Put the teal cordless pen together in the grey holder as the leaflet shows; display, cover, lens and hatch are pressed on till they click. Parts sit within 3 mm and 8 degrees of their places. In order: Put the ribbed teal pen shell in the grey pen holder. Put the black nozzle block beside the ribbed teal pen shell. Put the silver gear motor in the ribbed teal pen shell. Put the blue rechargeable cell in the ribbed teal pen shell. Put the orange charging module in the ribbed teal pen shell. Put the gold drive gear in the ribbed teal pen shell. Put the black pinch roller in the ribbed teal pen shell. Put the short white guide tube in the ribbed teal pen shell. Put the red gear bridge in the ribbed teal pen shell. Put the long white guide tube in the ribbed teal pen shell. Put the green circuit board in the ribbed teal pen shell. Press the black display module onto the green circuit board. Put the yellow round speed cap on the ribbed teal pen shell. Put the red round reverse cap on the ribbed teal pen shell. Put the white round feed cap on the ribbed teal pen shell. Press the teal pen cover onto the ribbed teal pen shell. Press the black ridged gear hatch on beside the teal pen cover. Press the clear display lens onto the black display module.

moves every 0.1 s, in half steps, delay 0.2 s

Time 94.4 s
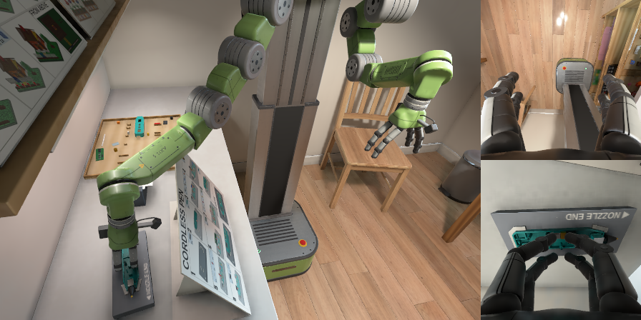C540 R431674348489599491534495406012t519486646i518514647m482514646r482487646e483592414 L625624418500600500402500478126t518574647i518426647m482426647r482574647e616587490

R502478504
R502480504
R502488501
hold
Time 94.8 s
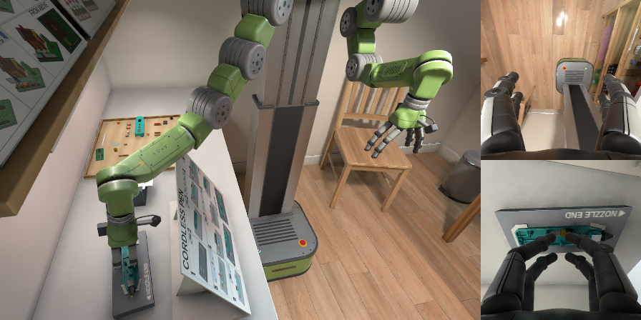C540 R431671348489599490534495406013t519485647i518514647m482514647r482486646e484593415 L625624418500600500402500478126t518574647i518426647m482426647r482574647e616587490

hold
hold
R502482504t500495499i500505500m500505500r500494500
R502466504t500490499i500511500m500511500r500489500
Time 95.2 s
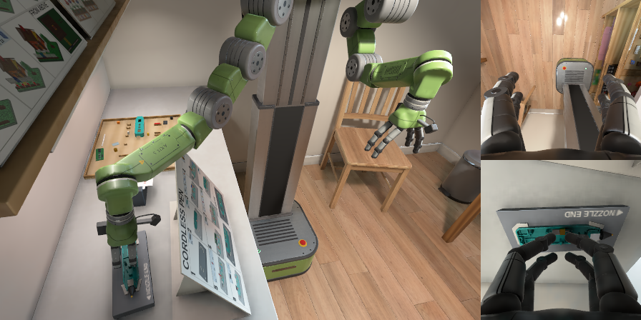C540 R431671348489599491534495406013t519485647i518514647m482514647r482486646e484593415 L625624418500600500402500478126t518574647i518426647m482426647r482574647e616587490

R501462503t500490500m500511500r500489500
R503468502
R503480502
hold
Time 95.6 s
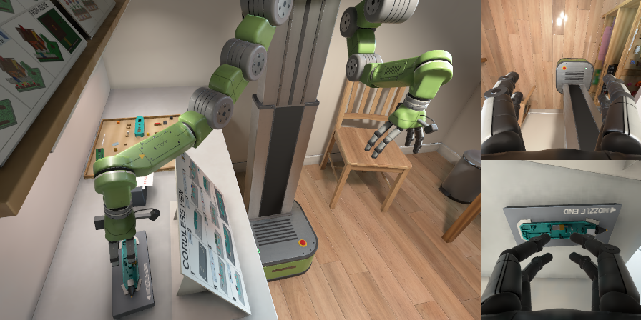C540 R431665348489599490534495406032t519476647i518524647m482524647r482476646e485594416 L625624418500600500402500478126t518574647i518426647m482426647r482574647e616587490

hold
R501498503
B498500500
B491500499
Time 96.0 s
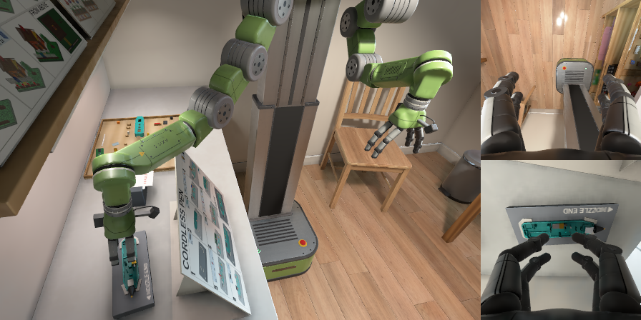C540 R431664348489599491534495406035t519475647i518525647m482526647r482474646e485594416 L625624418500600500402500478126t518574647i518426647m482426647r482574647e616587490

B477501499
B462502498
B451503498
B446503497
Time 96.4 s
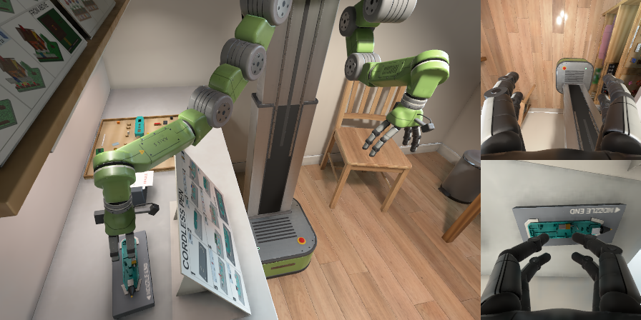C540 R430664353489599491534496406035t519475647i518525647m482526647r482474646e484594420 L624625422500600501402500478126t518574647i518426647m482426647r482574647e615587494

B447503497
B454502497
B467502498
B483501499
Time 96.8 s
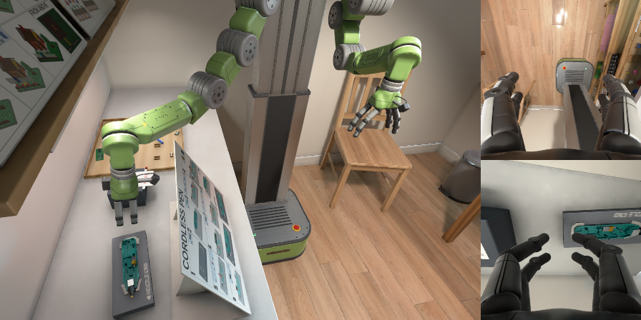C540 R425663377489599490533494406035t519475647i518525647m482526647r482474646e480594443 L620623444500600499402500479126t518574647i518426647m482426647r482574647e612587515

hold
hold
hold
R499496504
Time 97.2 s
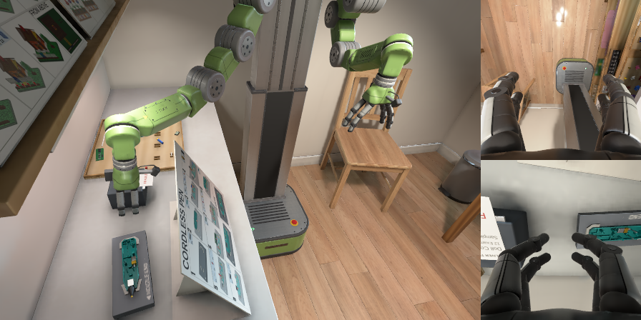C540 R423663386489599490533495406035t519475647i518525647m482526647r482474646e478593451 L618624452500600500402500479126t518574647i518426647m482426647r482574647e610587523

hold
hold
hold
hold
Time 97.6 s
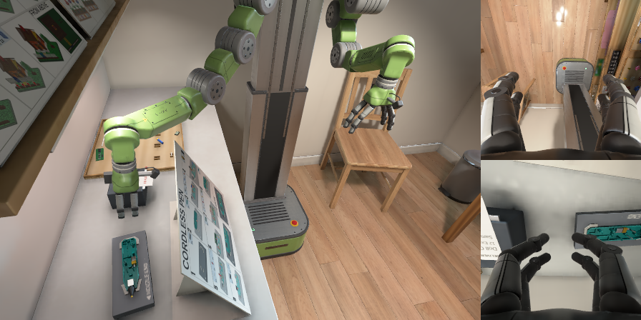C540 R423663385489599491533495406035t519475647i518525647m482526647r482474646e478594451 L618624451500600500402500479126t518574647i518426647m482426647r482574647e610587524

hold
hold
R501480513500498500500
R501462532500496500500
